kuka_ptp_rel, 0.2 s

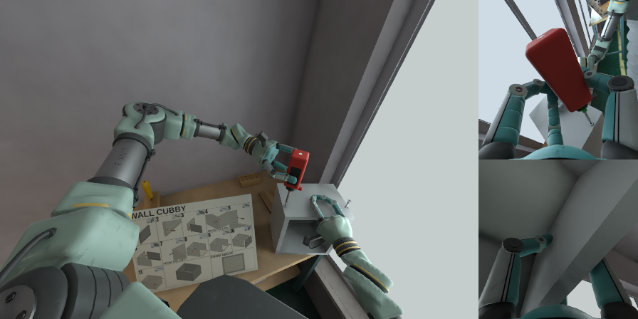R joints 18 22 -35 117 15 -32 30, 555 -23 1056, 82 58 1, -1 0 100, 7, tips 0 -17 144, 4 8 145, -5 8 143. L joints 105 41 -122 90 -3 70 141, 485 55 1208, -23 -97 -13, -97 23 3, 30, tips 0 40 146, 4 -14 140, -5 -14 139. Torso joints 453. Base. Head 28 36. Camera 100 41 1505, 71 38 -59, 47 -88 0

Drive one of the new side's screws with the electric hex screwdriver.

R: GRIP(50.4)
L: PTP_REL {A1 -0.05, A2 0.02, A3 0.00, A4 -0.01, A5 -0.03, A6 0.01, A7 -0.05}
L: GRIP(28.1)
